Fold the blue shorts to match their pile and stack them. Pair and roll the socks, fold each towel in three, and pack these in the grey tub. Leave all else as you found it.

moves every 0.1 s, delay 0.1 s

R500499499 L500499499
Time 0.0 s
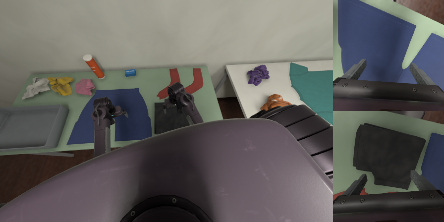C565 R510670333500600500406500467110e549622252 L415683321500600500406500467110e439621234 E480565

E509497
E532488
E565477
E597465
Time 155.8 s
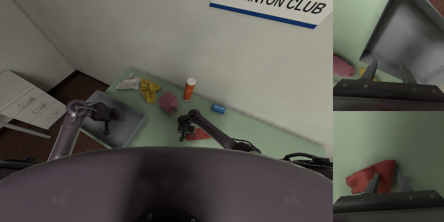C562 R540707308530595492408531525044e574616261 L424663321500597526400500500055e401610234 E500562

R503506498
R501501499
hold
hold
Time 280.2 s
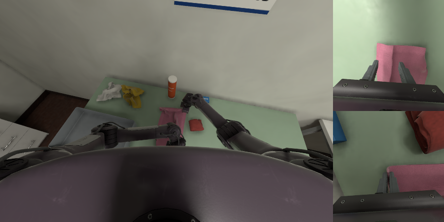C562 R538707362505598517475518405005e563609280 L510692280500600503406499533050e435610280 E500562

L487482521503514500500
L487484522503516500500
L486486523504517501500
L486488523504517501500
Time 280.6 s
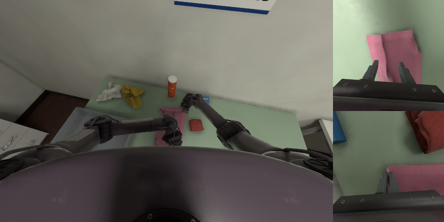C562 R538707362505598517475518405005e563609280 L505685291501600508416496554050e430605286 E500562

L486490523504517500500
L487492523504517500500
L488494522504516501500
L489497522503514501500
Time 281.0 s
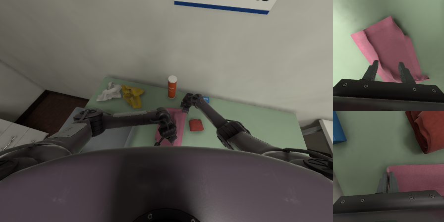C562 R538707362505598517475518405005e563609279 L499681301503599513432492573050e423599290 E500562

L490499521503513501500
L491499521503513501500e492486509
L492499520503512501500
L492499521503512501500
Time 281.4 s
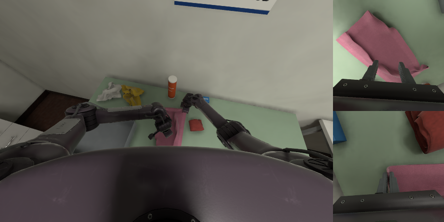C562 R538707362505598517475518405005e563609279 L495681311504599517448488585050e420593293 E500562

L491500521503513502500
L492499521503513502500
L492499521504513502500
L492499521504513502500
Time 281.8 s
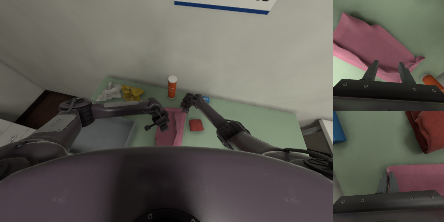C562 R538707362505598517475518405005e563609279 L492681320505598521467482593050e417589295 E500562

L493500521504512502500
L493500521504513502500
L493500521504513502500
L493499521504513503500e500488508
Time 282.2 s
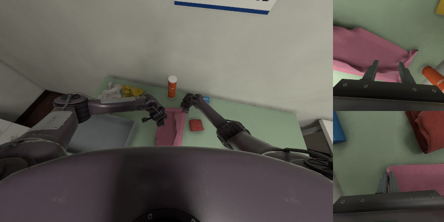C562 R538707362505598517475518405005e563609279 L489681330506597525486476596050e415585297 E500562

L493500521504513503500
L494500521504513503500
L494500521504513503500
L495500521505514503500
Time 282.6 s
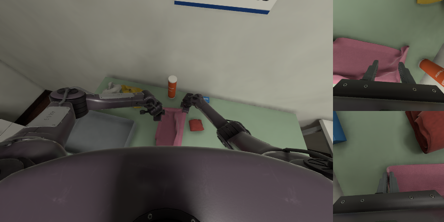C562 R538707362505598517475518405005e564609279 L486682340507595529507470595050e416580300 E500562

L495500520505513503500
L496500515503510503500
L497499511502507502500
L499499504502504501500
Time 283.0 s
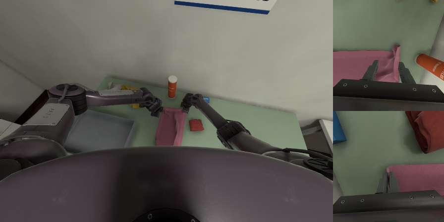C562 R538707361505598517475518405005e564609279 L484682347508594533523466591050e416578302 E500562

hold
hold
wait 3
R500498499
Re499501503 Le502500502
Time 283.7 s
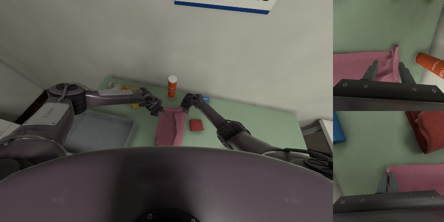C562 R538707361505598517475518405005e564609279 L484682348508594534524465591050e416578302 E500562

Re501505502 L500499499e501502502
Re502509500 Le499505502
Re502511500 Le498506501
R500498499e502513499 Le498508502
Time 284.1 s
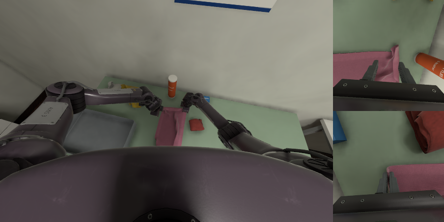C562 R538703361505598517475518405005e566610278 L484679348508594534524465591050e415576302 E500562

Re502515499 Le497509502
Re502517499 Le497510502
Re502519499 L500498499e497511502
Re501520499 Le497511502
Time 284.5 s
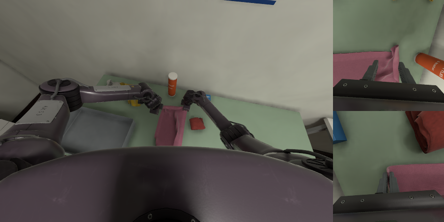C562 R538696362505598517475518405005e568612276 L484672348508594534524465591050e413574303 E500562

Re500520500 Le498511502
Re499520500 Le498512502
Re498520500 Le498512502
Re497520501 Le499511502
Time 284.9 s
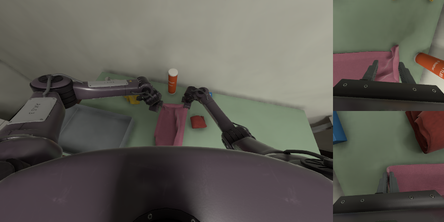C562 R538687362505598517475518405005e568613274 L484663348508594534524465591050e411570303 E500562

Re495520501 Le499512502
Re494520501 Le499512502
Re494520502 L500500499e499511502
Re493520502 Le499511502
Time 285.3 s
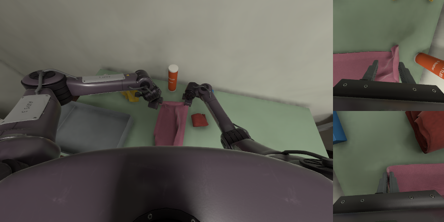C562 R538679362505598517475518405005e567614273 L484654348508594534524465591050e410566304 E500562

Re491520502 Le499512502
Re490520503 Le500511502
Re491516503 Le500509502
R500500499e493511503 L500500498e500507501
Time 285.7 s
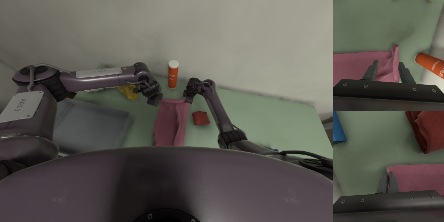C562 R538670362504598517475518405005e563614273 L484646348508594534524465591050e409562304 E500562

Re495507503 L500500499e501505501
Le501504501
hold
hold
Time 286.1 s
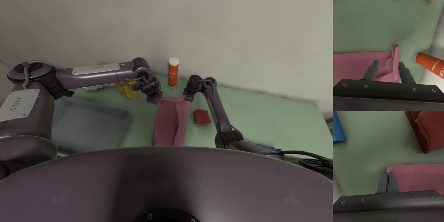C562 R538667362505598517475518405005e561614273 L484642348508594534524465591050e409560305 E500562

hold
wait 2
B500501498
R499499499499499500500 B501503496
R498499499 B501505494
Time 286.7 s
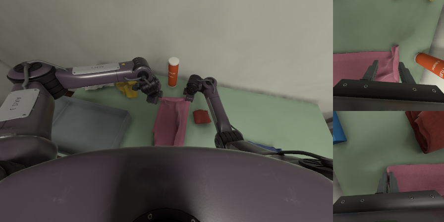C562 R538667362505598517475518405005e561613273 L484642348508594534524465591050e409560305 E500562

R497499500500498500500 B501507492
R496499501500497500500 B501508489
R496499501500497500500 B502510487
R496500500500497500500 B502511485
